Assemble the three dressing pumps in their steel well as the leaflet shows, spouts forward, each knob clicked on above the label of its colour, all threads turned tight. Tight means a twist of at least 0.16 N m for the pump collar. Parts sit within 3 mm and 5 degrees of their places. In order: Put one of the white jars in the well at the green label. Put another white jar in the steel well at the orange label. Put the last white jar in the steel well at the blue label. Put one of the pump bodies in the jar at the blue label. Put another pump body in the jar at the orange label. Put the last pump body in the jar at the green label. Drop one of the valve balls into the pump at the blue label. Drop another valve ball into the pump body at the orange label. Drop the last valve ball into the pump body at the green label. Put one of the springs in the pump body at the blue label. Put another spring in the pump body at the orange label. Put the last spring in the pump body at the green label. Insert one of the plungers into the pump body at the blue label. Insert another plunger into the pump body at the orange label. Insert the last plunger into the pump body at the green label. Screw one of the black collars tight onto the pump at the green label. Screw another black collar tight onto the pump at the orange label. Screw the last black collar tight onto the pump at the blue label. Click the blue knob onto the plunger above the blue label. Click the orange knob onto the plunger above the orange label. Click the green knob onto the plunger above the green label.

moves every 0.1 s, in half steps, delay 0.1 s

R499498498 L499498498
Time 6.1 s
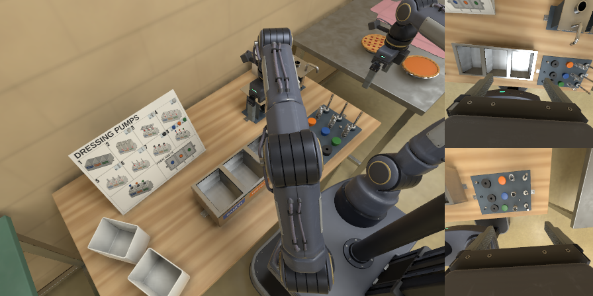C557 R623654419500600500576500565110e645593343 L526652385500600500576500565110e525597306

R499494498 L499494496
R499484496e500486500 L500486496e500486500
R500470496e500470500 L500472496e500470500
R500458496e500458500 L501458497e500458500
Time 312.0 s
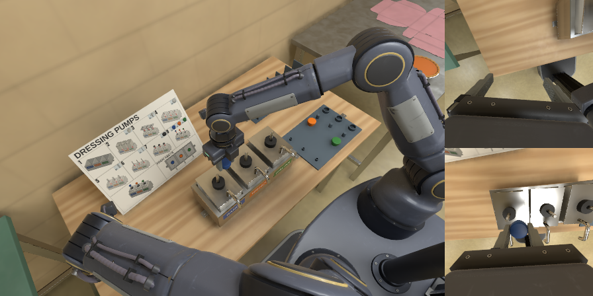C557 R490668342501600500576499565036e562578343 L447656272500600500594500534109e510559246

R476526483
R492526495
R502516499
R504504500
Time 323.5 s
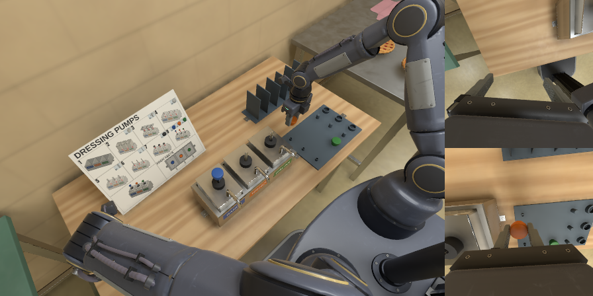C557 R553695407500600500576500565036e595577376 L447656273500600500594500534109e510558246

R410442434e467484465
R419442424
R425440415
R428440408
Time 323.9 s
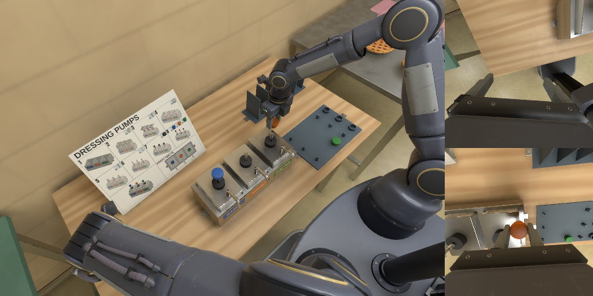C557 R533683393500600500576500565036e589573368 L447656272500600500594500534109e510559246

R431444404
R436450407
R439458410
R449470417
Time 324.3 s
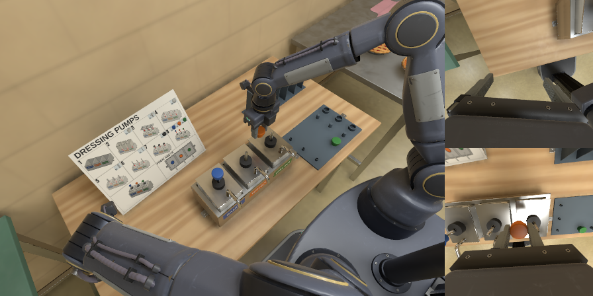C557 R518671373500600500576500565036e582570358 L447656272500600500594500534109e510559246

R463490437
R475508456
R486520475
R496524491
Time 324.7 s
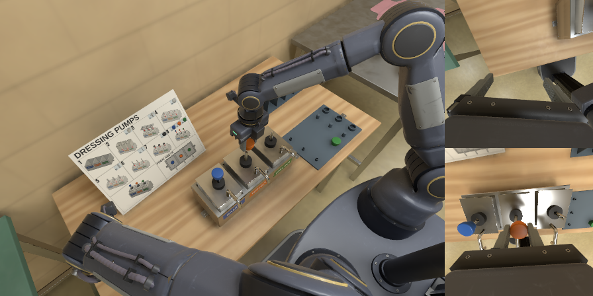C557 R511670361500600500576499565036e577571354 L447656272500600500594500534109e510559246

hold
R504504500
hold
hold
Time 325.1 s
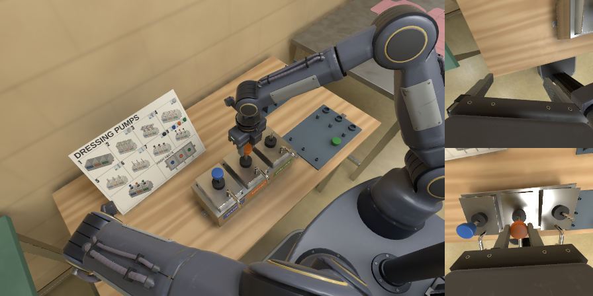C557 R510673360500600500576500565036e576572354 L447656272500600500594500534109e510559246

hold
hold
hold
R505500502
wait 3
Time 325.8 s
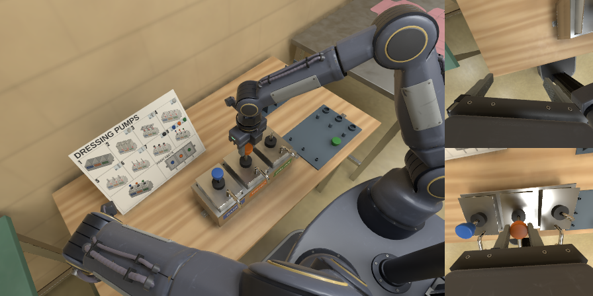C557 R511673361500600500576500565036e576572354 L447656272500600500594500534109e510559246

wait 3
R502500499
R500504500
R500506500
R503508501
R503506501
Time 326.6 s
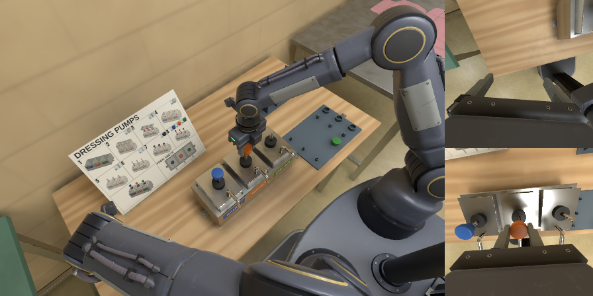C557 R510674361500600500576500565036e575572354 L447656272500600500594500534109e510559246

hold
hold
hold
R504506499
R504512499
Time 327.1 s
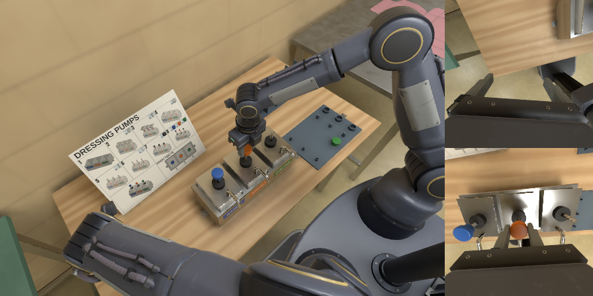C557 R510675361500600500576500565036e575573354 L447656272500600500594500534109e510559246

R504516500
R503514501
R504516500
R504520500
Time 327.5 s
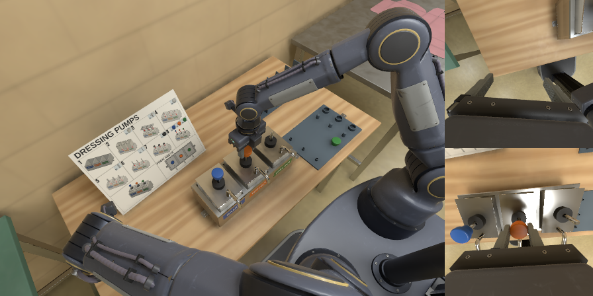C557 R510677361500600500576500565036e574573355 L447656272500600500594500534109e510558246

R504522500
R504518499
R504514499
R504508500
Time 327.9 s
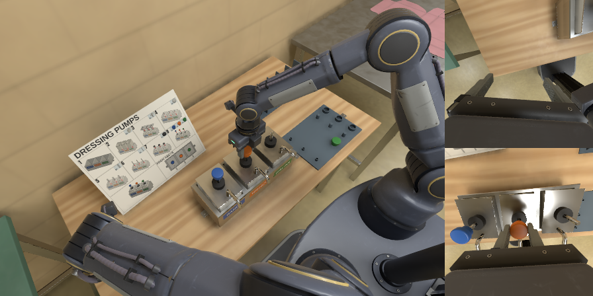C557 R510677361500600501576500565036e574574354 L447656272500600500594500534109e510559246

R506502500
R506498498
hold
R504498499
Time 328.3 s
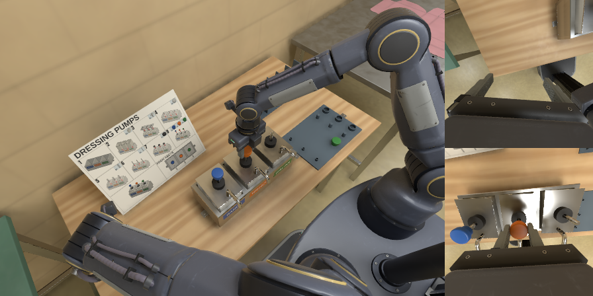C557 R510677361500600500576500565036e574573354 L447656272500600500594500534109e510559246

hold
hold
R502498499500500500512
hold
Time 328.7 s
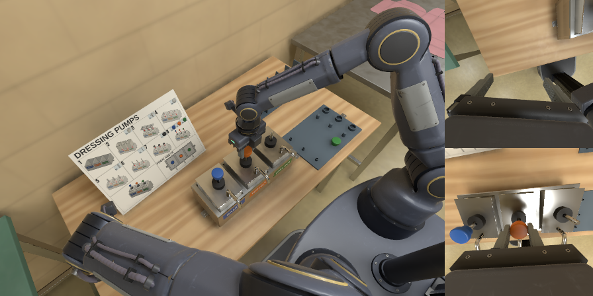C557 R510677361500600500576500565036e574573354 L447656272500600500594500534109e510559246

hold
hold
hold
hold
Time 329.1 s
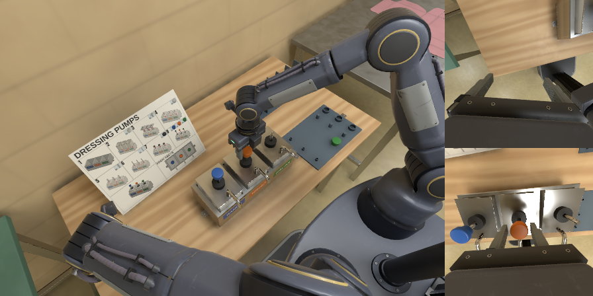C557 R510677361500600500576500565048e574573354 L447656272500600500594500534109e510559246

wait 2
R504480500
R504460500498500501503
R510442503
R520438507
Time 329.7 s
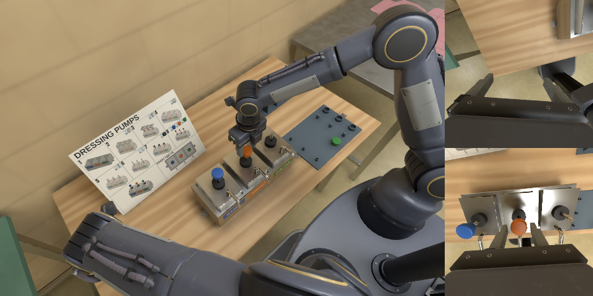C557 R511670361500600500576500565048e578571354 L447656272500600500594500534109e510559246

R547452521
R573474534
R600502547
R613522553
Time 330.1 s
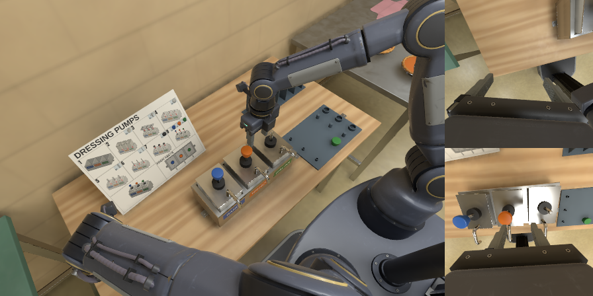C557 R524664368500600500576500565051e591565355 L447656272500600500594499534109e510559246

R614542552
R609556550
R607568549502500499500
R602572547
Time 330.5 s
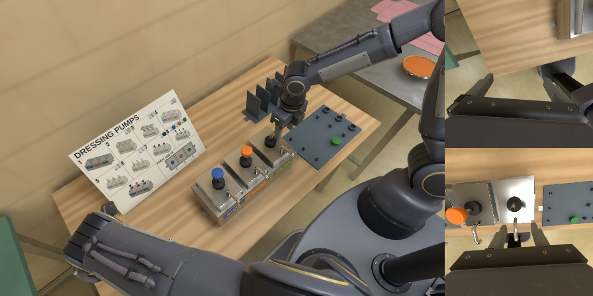C557 R547676378500600500576500565051e602564360 L447656272500600500594500534109e510559246

R602572547
R604572548
R604572548
R604570548
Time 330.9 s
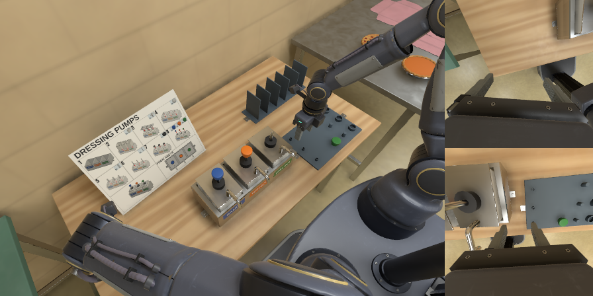C557 R569691388500600500576500565051e607567368 L447656272500600500594500534109e510559246

R607568549
R607566549
R604562548
R600560547
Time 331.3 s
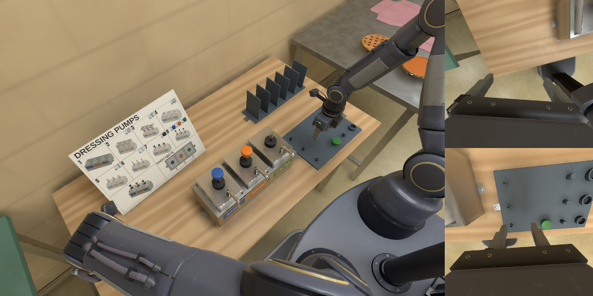C557 R590705399500600500576500565051e614575378 L447656272500600500594500534109e510559246

R586550540
R568538532
R547526523
R531516514
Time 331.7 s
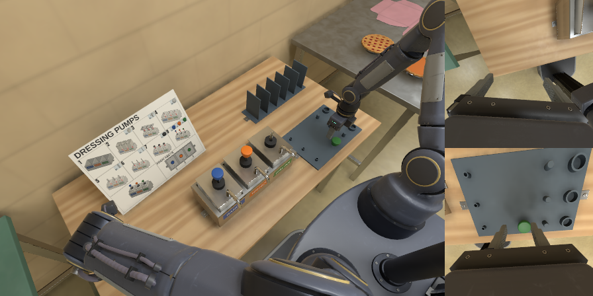C557 R605714406500600500576500565051e621582385 L448656273500600500594500534109e510559246

R517508504
hold
hold
R500498500
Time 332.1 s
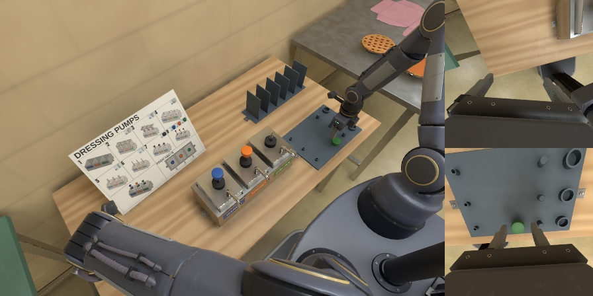C557 R607716406500600500576500565051e622583386 L448656273500600500594500534109e510559246

R502498499
R505498492
R511500483
R514514480
R512530480
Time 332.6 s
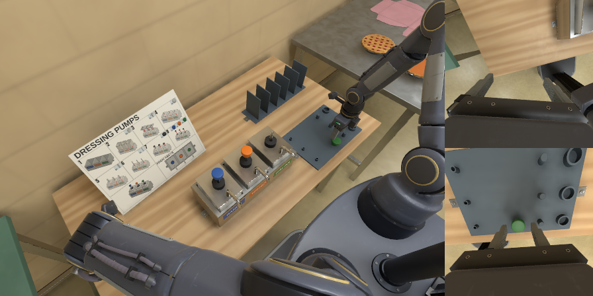C557 R609716405500600500576500565051e622583386 L448656273500600500594500534109e510559246

R508542486
R502542495
R502534499
R502524499
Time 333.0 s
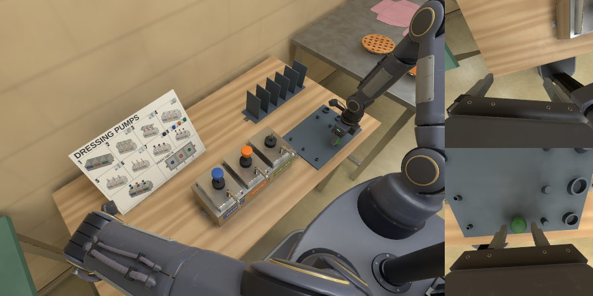C557 R610724402500600500576500565051e619589391 L447656273500600500594500534109e510559246

R502512499
hold
hold
R502498499500500500473
hold
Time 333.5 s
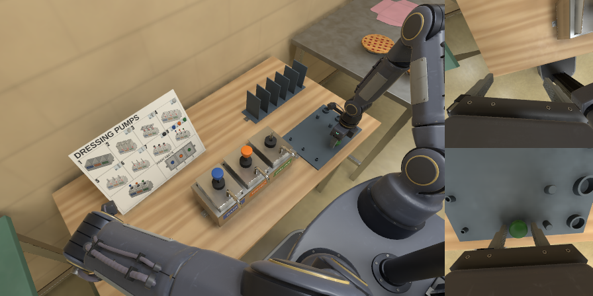C557 R610727402500600500576500565051e618591392 L448656273500600500594500534109e510559246

hold
hold
hold
hold
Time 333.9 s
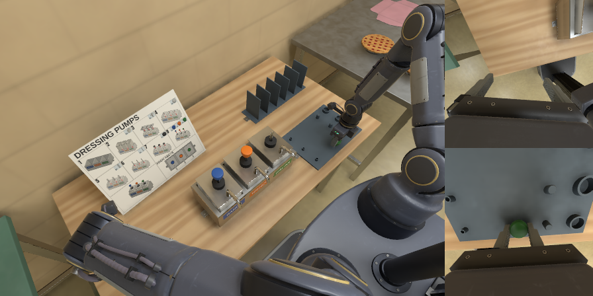C557 R610727402500600500576500565036e618591392 L448656273500600500594500534109e510559246

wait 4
R499500496
hold
hold
hold
R499480498
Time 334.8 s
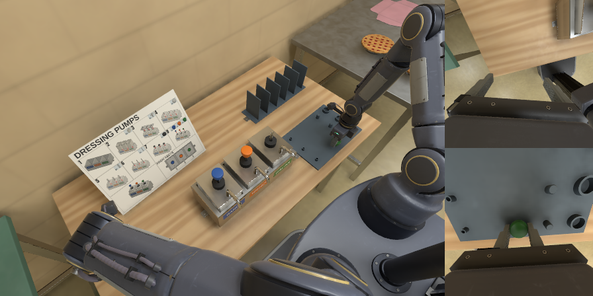C557 R610727402500600500576500565036e618591392 L447656273500600500594500534109e510559246

R495458498
R476436492
R453420484e500436449
R427412477
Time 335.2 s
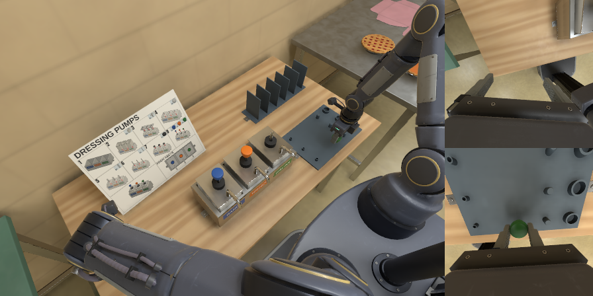C557 R606717401500600500576500565036e619584387 L448656273500600500594500534109e510559246

R410414473
R400420470
R399426471
R396424469
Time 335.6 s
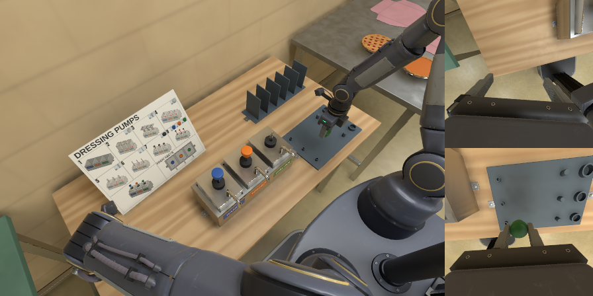C557 R584698395500600500576500565036e613570372 L447656272500600500594500534109e510559246

R396424469
R396426469
R393430468
R391432467
